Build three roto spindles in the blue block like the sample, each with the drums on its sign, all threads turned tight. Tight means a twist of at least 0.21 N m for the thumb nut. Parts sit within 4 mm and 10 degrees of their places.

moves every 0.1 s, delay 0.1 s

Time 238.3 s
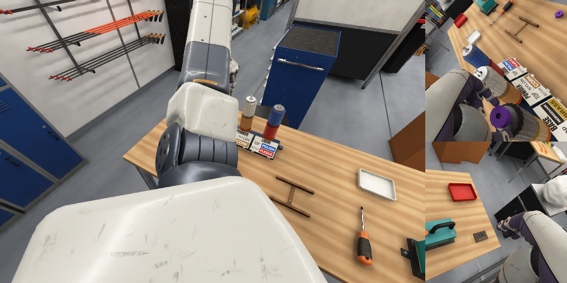C550 R646549225500600500598500520096t515488623i521606624m504606625r487607622l472604602e597539150 L516603416500600499416500555023t515479624i515426626m507457570r490459562l478460556e503517363 E579549

L500500500500451500500m500500502l500500502
L500500500500452500500r500500502e509472480
L500500500501451500500
L500500500501451501500r500500501
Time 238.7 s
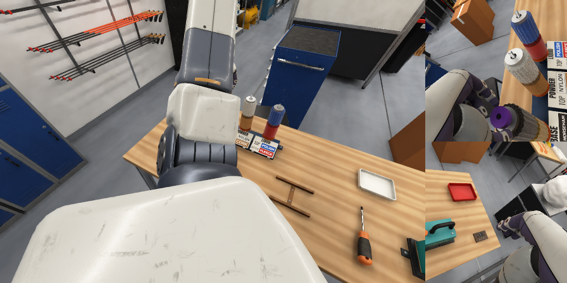C550 R645549225500600500598500520096t515488623i521606624m504606625r487607622l472604602e597539150 L516603416500600499401500485022t515479624i515427625m507457573r490460565l479461559e504504356 E579549

L500500500500451501500m500500501e516478479
L500500500500452500500
L501500501501452500500e497482483
L500500500501459501500e490485487
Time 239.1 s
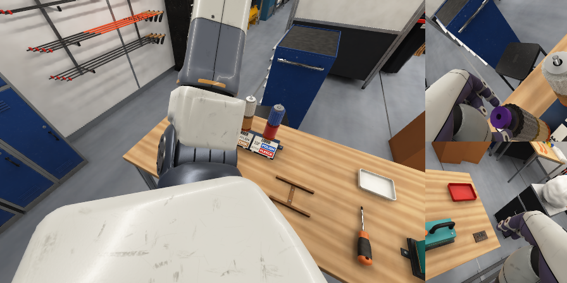C550 R645549225500600500598500520096t515488623i521606624m504606625r487607622l472604602e597539150 L516603416500600499436500423022t515479624i515427625m507457574r490460566l479461559e510494347 E579549

L499500499500468501500
L499500500500482500500
L501501501500493500500
hold
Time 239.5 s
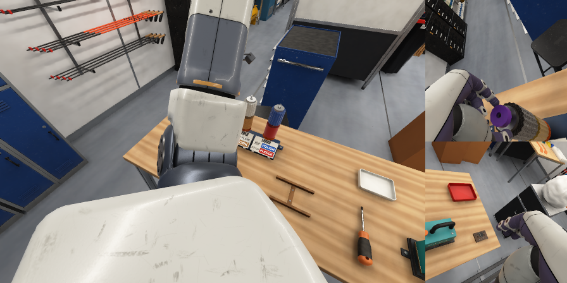C550 R646549225500600500598500520096t515488623i521606624m504606625r487607622l472604602e598539150 L516603416500600500478500402022t515479624i515427625m507457574r490460566l479461559e512491343 E579549

hold
hold
hold
hold
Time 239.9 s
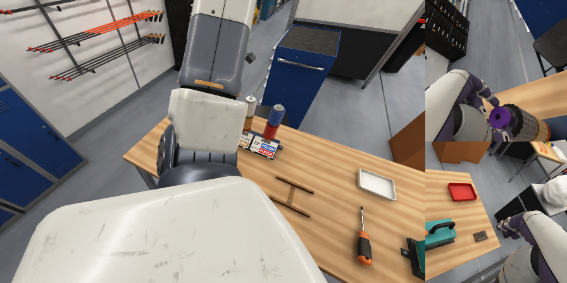C550 R645549225500600500598500520096t515488623i521606624m504606625r487607622l472604602e597539150 L516603416500600500480500402022t515479624i515427625m507457574r490460566l479461559e512491343 E579549

L500499501
hold
hold
hold
